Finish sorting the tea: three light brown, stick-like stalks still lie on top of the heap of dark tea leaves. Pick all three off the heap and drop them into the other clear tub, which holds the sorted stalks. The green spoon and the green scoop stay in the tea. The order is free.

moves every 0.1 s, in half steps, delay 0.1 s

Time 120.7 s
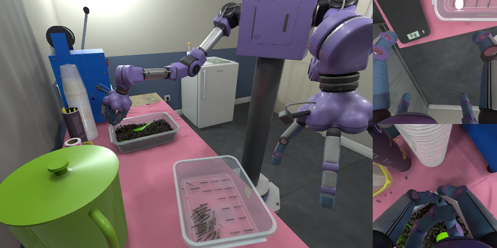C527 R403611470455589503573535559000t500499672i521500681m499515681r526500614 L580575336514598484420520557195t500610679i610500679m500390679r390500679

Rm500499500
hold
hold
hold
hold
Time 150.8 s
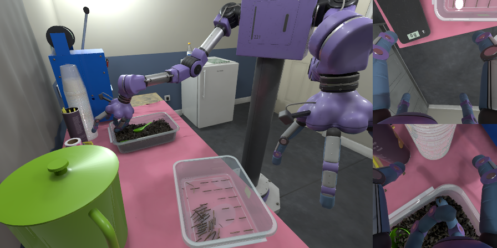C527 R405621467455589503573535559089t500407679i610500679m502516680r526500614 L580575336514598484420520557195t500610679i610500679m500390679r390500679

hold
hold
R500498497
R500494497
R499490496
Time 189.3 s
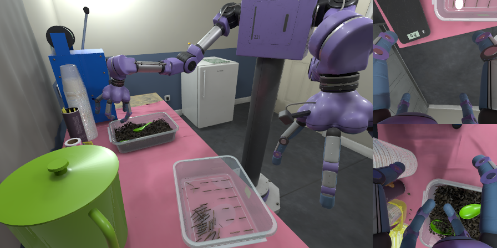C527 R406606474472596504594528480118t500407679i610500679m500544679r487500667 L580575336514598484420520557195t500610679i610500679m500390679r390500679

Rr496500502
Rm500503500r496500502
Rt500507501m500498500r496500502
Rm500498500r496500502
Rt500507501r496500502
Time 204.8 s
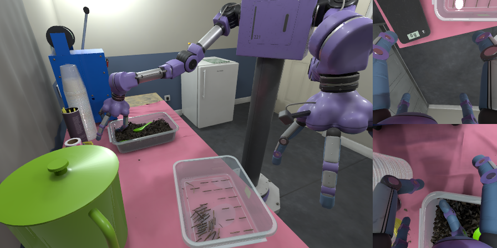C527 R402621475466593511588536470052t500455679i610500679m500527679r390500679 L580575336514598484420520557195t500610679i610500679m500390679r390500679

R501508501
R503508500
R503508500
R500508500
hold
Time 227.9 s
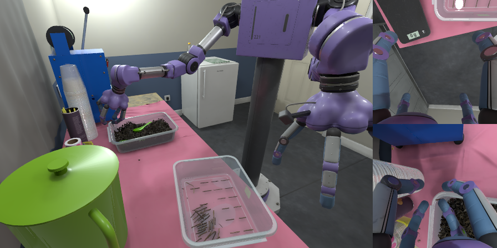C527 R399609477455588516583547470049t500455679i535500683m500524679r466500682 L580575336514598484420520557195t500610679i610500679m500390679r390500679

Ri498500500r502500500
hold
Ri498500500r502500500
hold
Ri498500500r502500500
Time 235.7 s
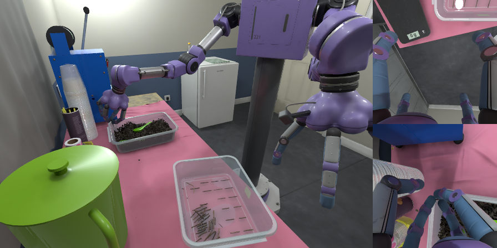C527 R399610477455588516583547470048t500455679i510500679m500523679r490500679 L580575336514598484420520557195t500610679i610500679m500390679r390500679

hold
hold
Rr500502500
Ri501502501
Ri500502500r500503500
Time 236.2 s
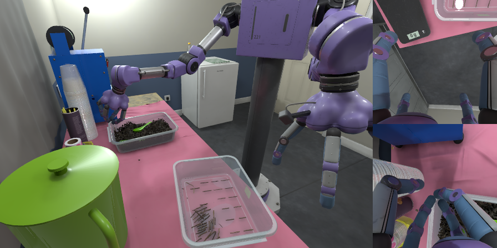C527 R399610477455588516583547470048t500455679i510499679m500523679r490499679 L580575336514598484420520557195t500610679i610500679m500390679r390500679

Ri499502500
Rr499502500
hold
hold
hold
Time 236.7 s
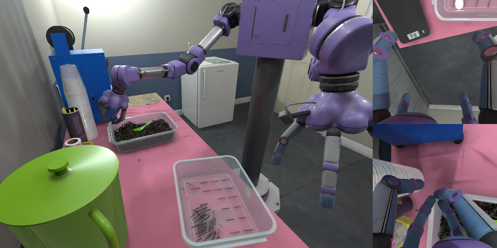C527 R399610477455588516583548470048t500455679i509500679m500523679r490500679 L580575336514598484420520557195t500610679i610500679m500390679r390500679

hold
hold
hold
hold
hold
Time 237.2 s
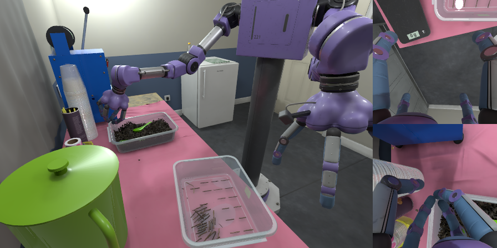C527 R399610477455588516583548470048t500455679i509500679m500523679r489500679 L580575336514598484420520557195t500610679i610500679m500390679r390500679

hold
hold
hold
hold
hold
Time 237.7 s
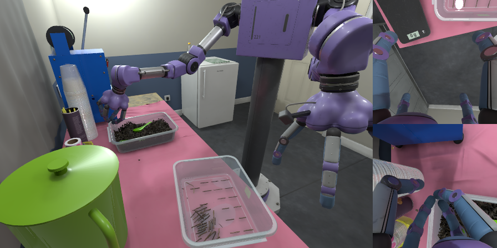C527 R399610477455588516583548470048t500455679i509500679m500523679r489500679 L580575336514598484420520557195t500610679i610500679m500390679r390500679

hold
hold
hold
hold
hold
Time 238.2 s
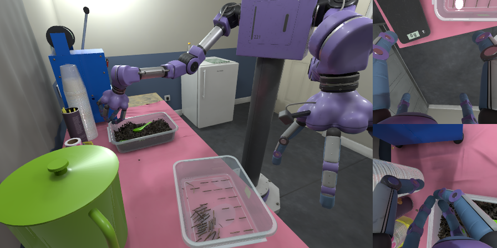C527 R399610477455588516583548470048t500455679i509500679m500523679r489500679 L580575336514598484420520557195t500610679i610500679m500390679r390500679

hold
hold
hold
hold
hold
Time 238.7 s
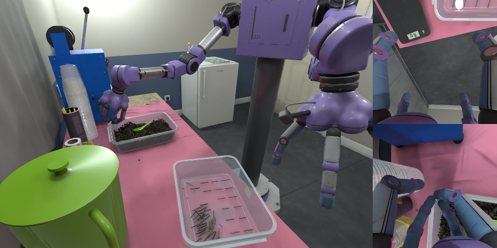C527 R399610477455588516583548470048t500455679i509500679m500523679r489499679 L580575336514598484420520557195t500610679i610500679m500390679r390500679

hold
hold
hold
hold
hold
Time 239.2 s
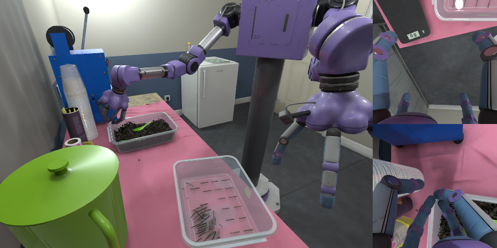C527 R399610477455588516583548470048t500455679i509500679m500523679r489499679 L580575336514598484420520557195t500610679i610500679m500390679r390500679

hold
R500496500
R499490501
R499486501i501499500r501500500
R497486500
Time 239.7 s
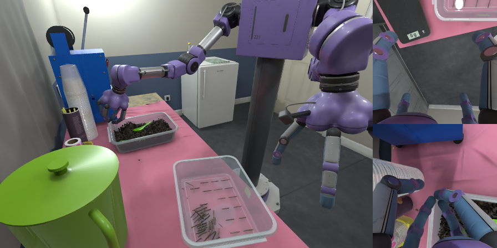C527 R399609477455588516583547470048t500455679i509501679m500523679r489501679 L580575336514598484420520557195t500610679i610500679m500390679r390500679

R497490500
hold
hold
hold
Ri498500499r502500499
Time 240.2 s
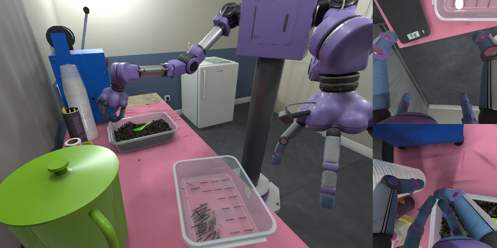C527 R399607477455588516583547470048t500455679i510500679m500523679r490500679 L580575336514598484420520557195t500610679i610500679m500390679r390500679

hold
hold
hold
hold
hold
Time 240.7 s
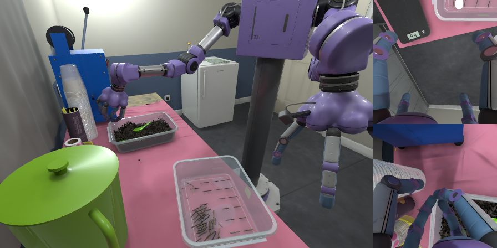C527 R399607477455588516583547470048t500455679i509500678m500523679r491500679 L580575336514598484420520557195t500610679i610500679m500390679r390500679

hold
hold
hold
hold
hold
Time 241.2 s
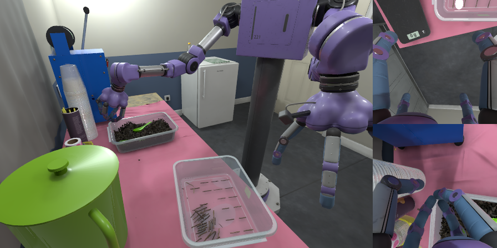C527 R399607477455588516583547470048t500455679i509500678m500523679r491500679 L580575336514598484420520557195t500610679i610500679m500390679r390500679

hold
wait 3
R504496499r502500499
R509492498
R512490495
R512490495
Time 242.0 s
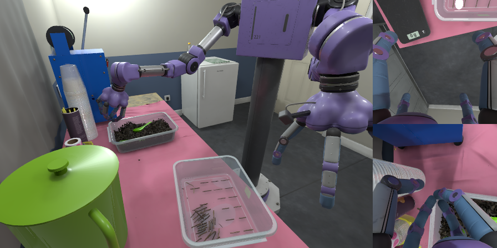C527 R399606477455588516583547470048t500455679i509500678m500523679r491500679 L580575336514598484420520557195t500610679i610500679m500390679r390500679

hold
hold
hold
hold
hold
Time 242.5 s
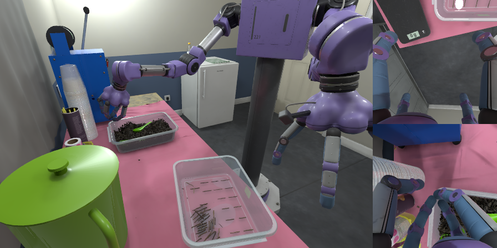C527 R401605477455588516583547470048t500455679i509500678m500523679r491500678 L580575336514598484420520557195t500610679i610500679m500390679r390500679

Ri506500501m500504500r494500501
hold
Ri506500501r494500501
Ri514500506r486500506
Ri514500506r486500506
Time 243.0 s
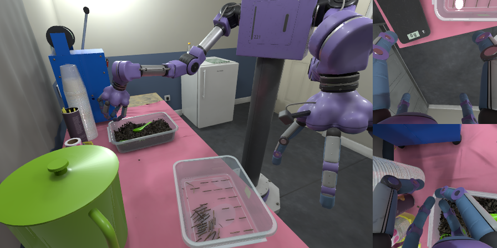C527 R401605477455588516583547470052t500455679i514500679m500526679r486500679 L580575336514598484420520557195t500610679i610500679m500390679r390500679

Ri514500505r486500505
Ri515500505r485500505
Ri515500504r485500504
Ri515500504r485500504
Ri515500503r486500502
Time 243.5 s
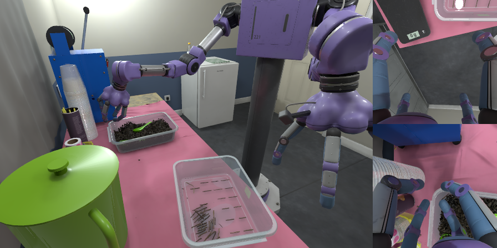C527 R401605477455588516583547470052t500455679i535500687m500527679r465500687 L580575336514598484420520557195t500610679i610500679m500390679r390500679

Ri514500502r487500502
Ri512500501r488500501
Ri511500500r488500501
Ri511500500r490500500
Rt500504497i511500500m500506499r490500500
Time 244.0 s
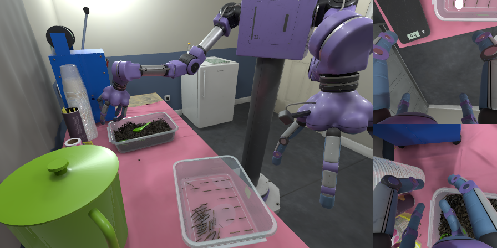C527 R401605477455588516583547470052t500455679i555500690m500527679r446500690 L580575336514598484420520557195t500610679i610500679m500390679r390500679

Ri511500500r490500499
Rt500504497i511500499m500506499r490500499
Rt500504497i510500499m500506499r490500499
Rt500501500i510500499m500507500r488500499
Rt500497502i511500498m500508500r488500499
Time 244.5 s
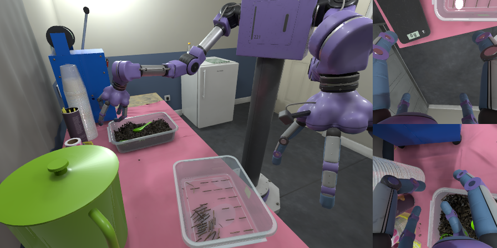C527 R401605477455588516583547470053t500460675i570500690m500533677r432500689 L580575336514598484420520557195t500610679i610500679m500390679r390500679

Rt500494504i510500498m500509501r489500498
Ri510500498m500509501r490500498
Ri511500498m500510501r490500498
Ri511500497m500510501r489500497
Ri510500497m500509501r489500497
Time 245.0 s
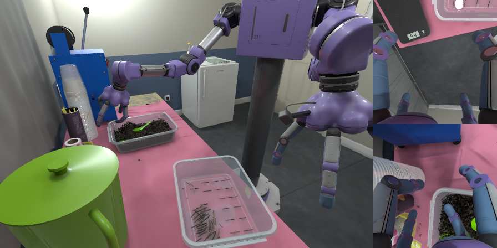C527 R401605477455588516583547470070t500456679i585500687m500546678r416500687 L580575336514598484420520557195t500610679i610500679m500390679r390500679

Ri510500497r490500497
Ri511500497r489500497
Ri511500496r489500496
Ri510500496r489500496
Ri509500496r490500496
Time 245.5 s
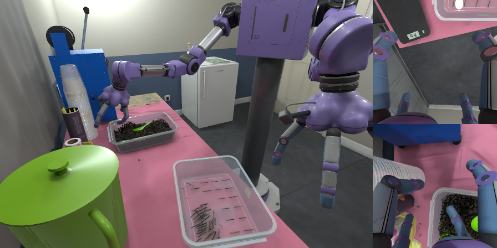C527 R401605477455588516583547470079t500455679i601500683m500554679r400500683 L580575336514598484420520557195t500610679i610500679m500390679r390500679

hold
hold
hold
hold
Rm500494501
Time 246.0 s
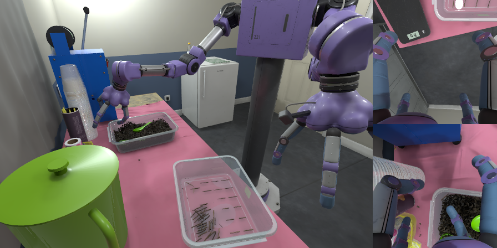C527 R401605477455588516583547470079t500455679i610500679m500554679r391500679 L580575336514598484420520557195t500610679i610500679m500390679r390500679

Rm500494502
hold
Rm500494501
Rm500494501
Rm500493500
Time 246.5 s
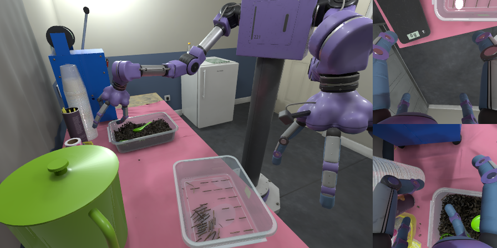C527 R401605477455588516583547470073t500455679i610500679m500548681r391500679 L580575336514598484420520557195t500610679i610500679m500390679r390500679

Rm500492500
Rm500491499
Rm500491499
Rm500490498
Rm500491498
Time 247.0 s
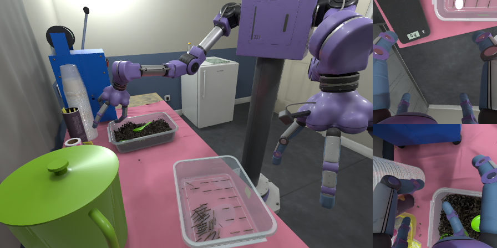C527 R401605477455588516583547470062t500455679i610500679m500537681r391500679 L580575336514598484420520557195t500610679i610500679m500390679r390500679

hold
Rm500496499
hold
hold
hold
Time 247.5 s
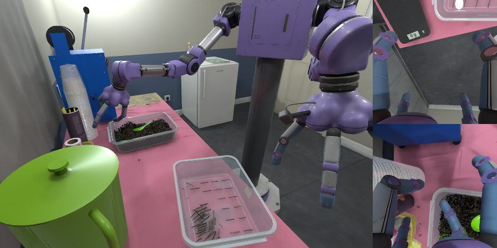C527 R401605477455588516583547470053t500455679i610500679m500528679r391500679 L580575336514598484420520557195t500610679i610500679m500390679r390500679

hold
hold
hold
R497508500
R497518500
